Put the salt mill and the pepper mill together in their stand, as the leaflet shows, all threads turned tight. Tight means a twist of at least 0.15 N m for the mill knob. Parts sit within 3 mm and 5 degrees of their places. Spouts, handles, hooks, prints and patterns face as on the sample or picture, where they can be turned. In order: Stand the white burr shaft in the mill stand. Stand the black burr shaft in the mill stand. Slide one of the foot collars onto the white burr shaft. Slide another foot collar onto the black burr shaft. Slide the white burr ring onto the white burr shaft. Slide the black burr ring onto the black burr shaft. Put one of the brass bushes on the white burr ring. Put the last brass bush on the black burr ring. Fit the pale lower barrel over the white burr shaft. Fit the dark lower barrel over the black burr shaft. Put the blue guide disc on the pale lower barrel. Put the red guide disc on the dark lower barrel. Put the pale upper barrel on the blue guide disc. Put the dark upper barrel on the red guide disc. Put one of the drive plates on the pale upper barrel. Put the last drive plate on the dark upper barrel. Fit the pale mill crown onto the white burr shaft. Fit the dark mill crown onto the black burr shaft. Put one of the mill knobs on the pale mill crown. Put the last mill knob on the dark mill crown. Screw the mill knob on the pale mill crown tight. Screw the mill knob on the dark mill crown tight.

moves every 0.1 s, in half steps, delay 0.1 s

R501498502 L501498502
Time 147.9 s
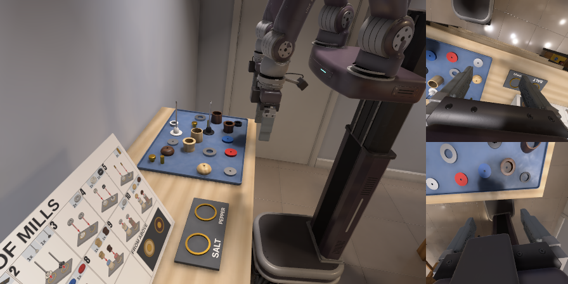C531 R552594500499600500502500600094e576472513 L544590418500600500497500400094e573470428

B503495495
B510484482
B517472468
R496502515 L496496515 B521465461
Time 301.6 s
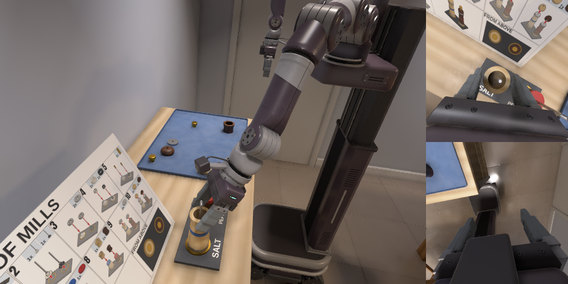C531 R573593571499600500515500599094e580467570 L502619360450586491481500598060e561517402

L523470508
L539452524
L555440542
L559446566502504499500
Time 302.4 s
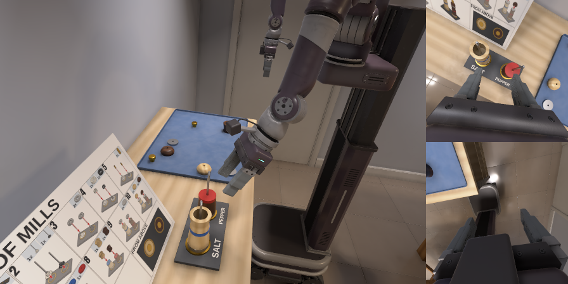C531 R573593571499600500515500599094e580467570 L519605381450586495490500600060e569494411

L524518613502534499500
L518522615500536500500
L515522614501538502500
L514524613503536500500
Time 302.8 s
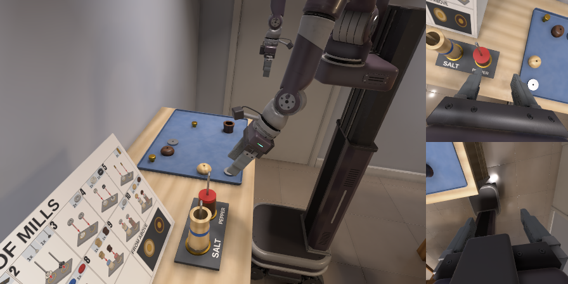C531 R573593571499600500515500599094e580467570 L523608401450586505512501599060e569494417

L514526613502536499500
L511526612500536500500
L510524611501536502500
L509524612503536500500
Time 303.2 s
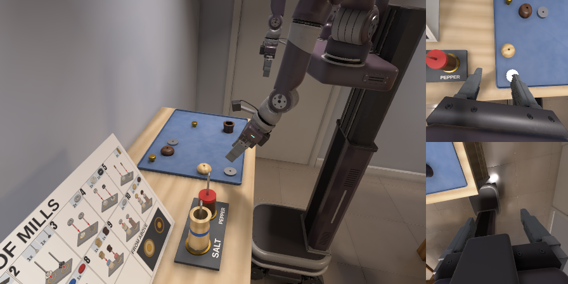C531 R573593571499600500515500599094e580467570 L526615428454587520541501591060e565498428

L509526612503534500505
L507524610501534502500
L507522610500536500500
L507520610500536500500
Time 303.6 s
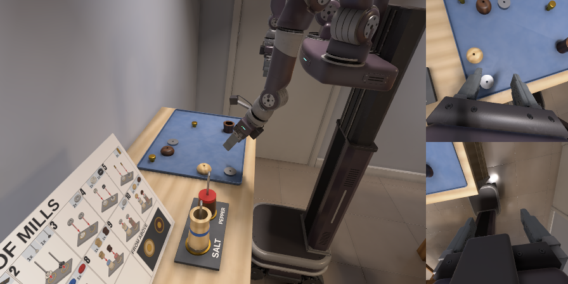C531 R573593571499600500515500599094e580467570 L527621452461587531563501578060e560503440

L507520610501534502500e469520564
L507520610503534500500
L507518610503536500500
L506516611501536502500
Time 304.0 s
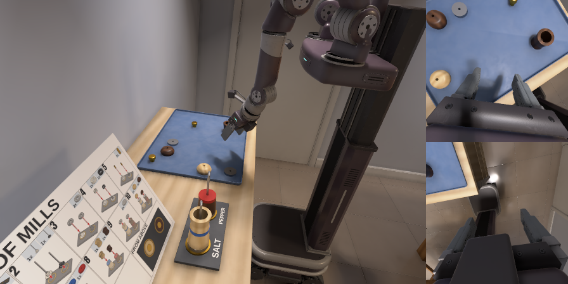C531 R573593571499600500515500599094e580467570 L528625475470587540580500559065e554507455

L507514610501532502500
L505512610501526502500
L504510605500520500500
L503508601502512499500
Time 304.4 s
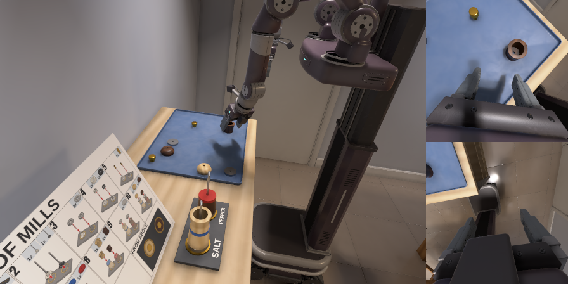C531 R573593572499600500515500599094e580467570 L529629499479587545591501541065e552511473

L501504588503506500500
L501502563
L501500539
hold
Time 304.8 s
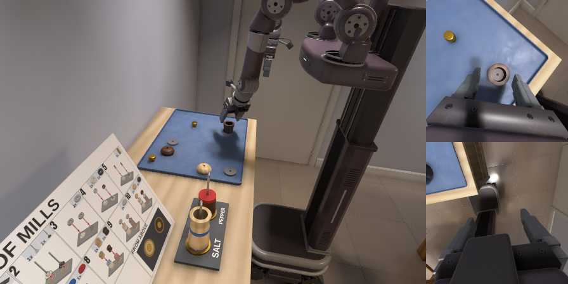C531 R573593572499600500515500599094e580467570 L529630514481587546593501537065e554512482

L502498506
hold
hold
hold
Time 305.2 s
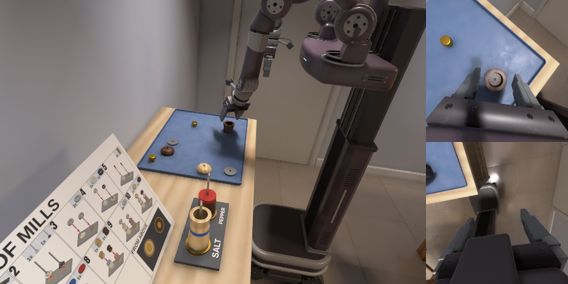C531 R573593572499600500515500599094e580467570 L529630517481586547593501537065e554512484

hold
L502500496
hold
hold
hold
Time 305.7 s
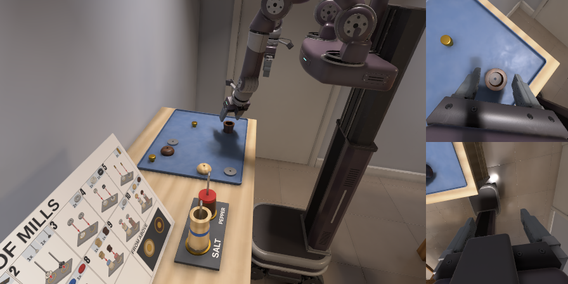C531 R573593572499600500515500599094e580467570 L529630517481586547593501537065e554513484

L502510499
L502524499500498500500
L502530499
L502530499
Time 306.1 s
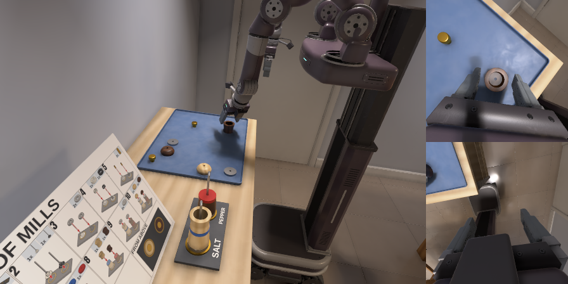C531 R573593572499600500515500599094e580467570 L529635517481586547593500538065e554517484

L502522499
L502510499
L502502499
hold
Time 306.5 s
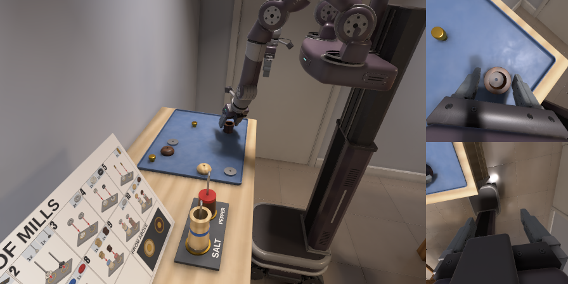C531 R573593572499600500515500599094e580467570 L529638517481586547593501538065e553520484

hold
L502498499500500500460
L502500499500500500460
L503500500500500500460
L503500500500500500490
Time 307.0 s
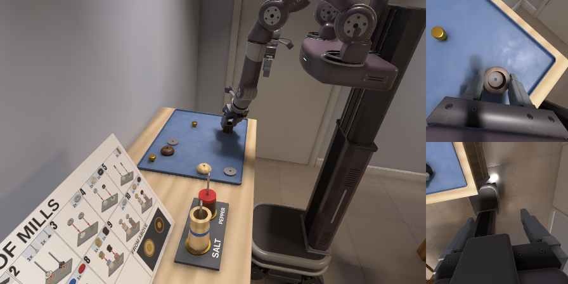C531 R573593572499600500515500599094e580467570 L529638517481586547593500538047e553520484

L502500499500500500490
L502500499500500500490
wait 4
L502488489
L500474476
L495460452
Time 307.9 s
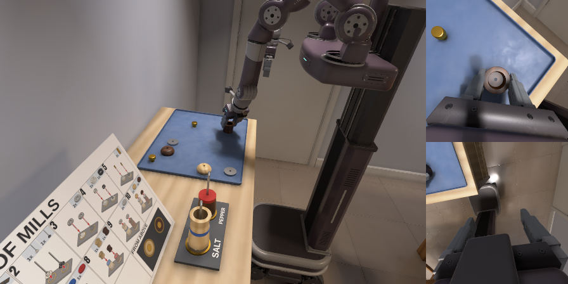C531 R573593572499600500515500599094e580467570 L529637516481586546593500538047e553519484

L494452426500496500500
L492452410500486500500
L489456402499478498500
L487460399496472498500
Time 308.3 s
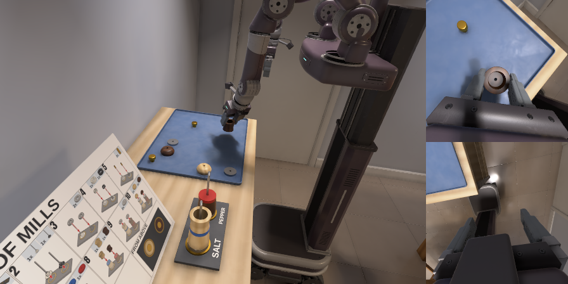C531 R573593572499600500515500599094e580467570 L527627499477586545590500544047e553508468

L487464399496468498500
L487466399496466498500
L486466394496464498500
L485466393498464497500
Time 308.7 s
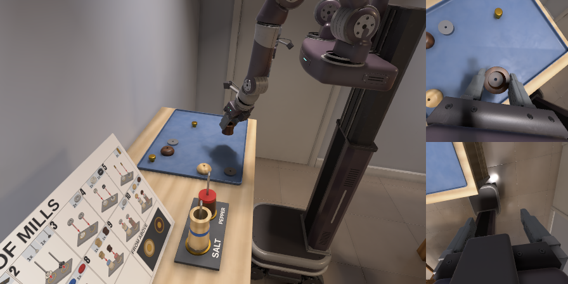C531 R573593572499600500515500599094e579467570 L524619476469587537577500564047e556499454

L486468394499466498500
L488470393496466498500
L488470393496466498500
L486468392498466497500
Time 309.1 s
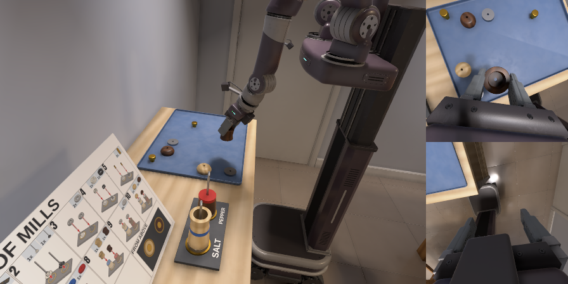C531 R573593571499600500515500599094e579467570 L522613456463588529561500579047e558495444

L486470392498466497500
L488470391498464497500
L488470393496464498500
L489470392496466498500
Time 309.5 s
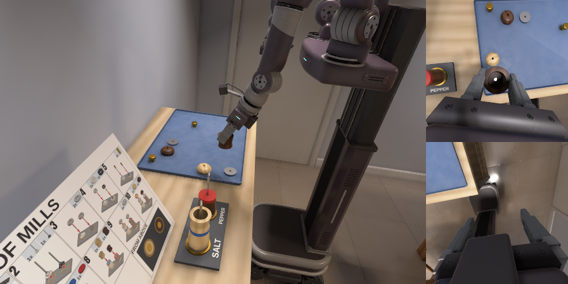C531 R573593571499600500515500599094e579467570 L518606430458589517536499593047e561488431

L489470392499466498500
L489470392499468498500
L488472393499474498500
L489474402499484498500
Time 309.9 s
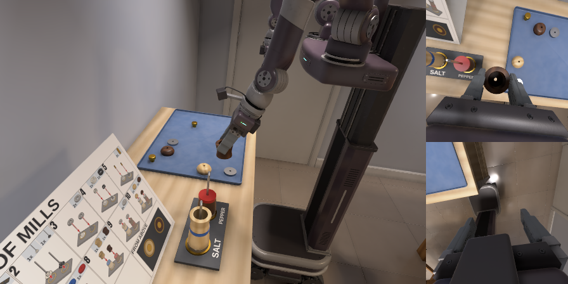C531 R573593571499600500515500599094e579467570 L516600407457590506513499599047e562485420

L491476415497492500500
L496480439
L499486464
L501492484
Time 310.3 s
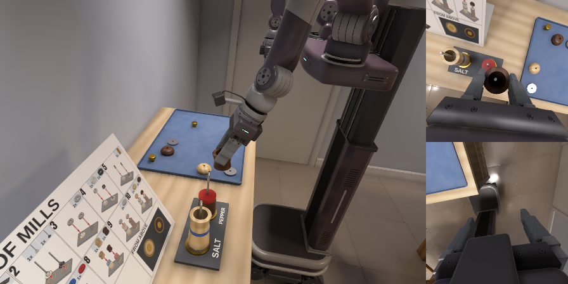C531 R573593571499600500515500599094e580467570 L514596391458590504508500600047e563484414

hold
hold
hold
hold
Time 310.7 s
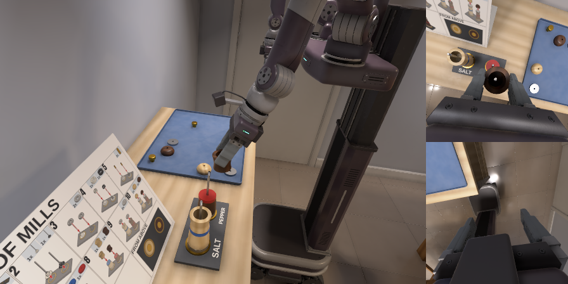C531 R573593571499600500515500599094e580467570 L514596390457590503508500600047e563484414

hold
L502496503
L502496506
hold
hold
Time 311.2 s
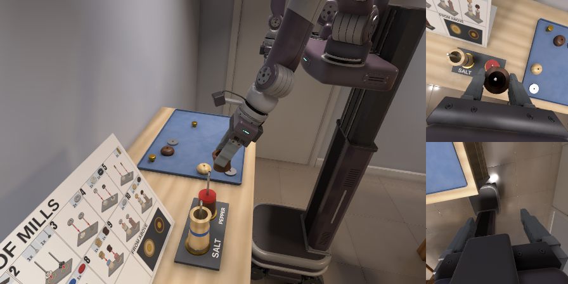C531 R573593571499600500515500599094e580467570 L514596390458590503508500600047e563484414

hold
L485498496
L469498490
L465502488
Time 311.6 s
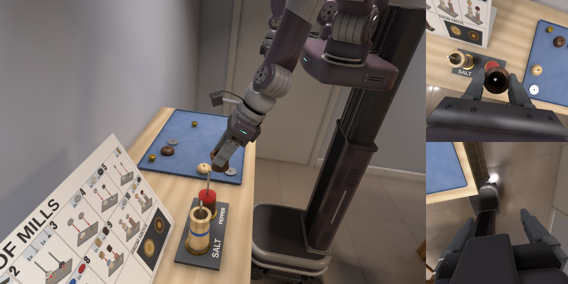C531 R573593571499600500515500599094e580467570 L510596389458591504508500600047e561485414

L471504491
L482508496
L493510500
L498512501
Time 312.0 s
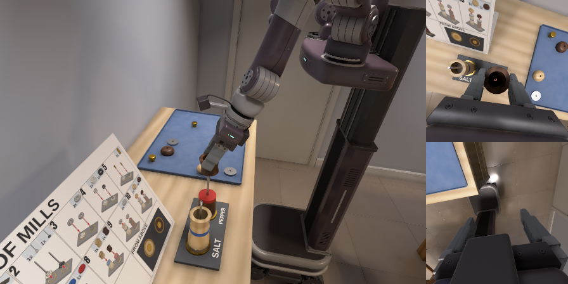C531 R572593571499600500515500599094e580467570 L505598388458591503508500600047e559488413

L501516502
L501512502
L501508502
hold
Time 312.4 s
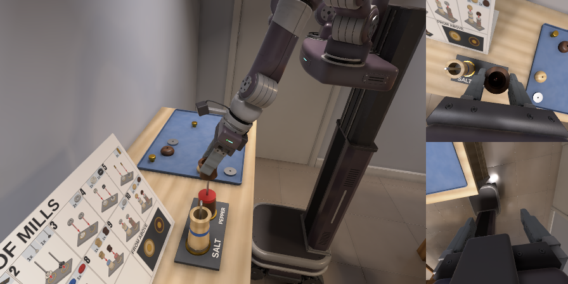C531 R573593571499600500515500599094e580467570 L505601388458591503508500600047e558492413

hold
hold
L505504504500498507500
L507510503502498513500
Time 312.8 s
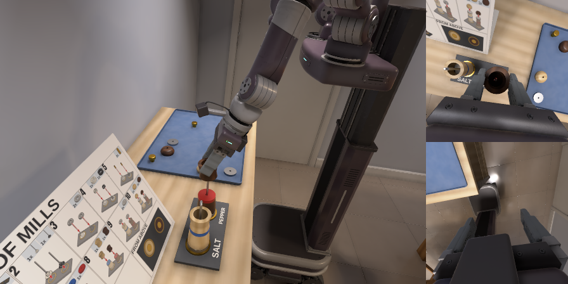C531 R573593571499600500515500599094e580467570 L505602388457590503508500600047e558492413

L507516500502500513500
L508524501500500510500
L506540501
L503552500
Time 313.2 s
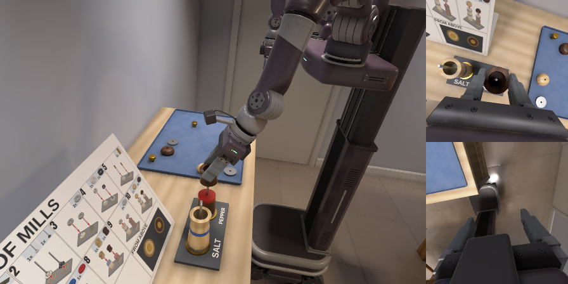C531 R573593571499600500515500599094e580467570 L506607388450586504507500600047e560497411

L501550502
L501536502
L504522502
L504512502
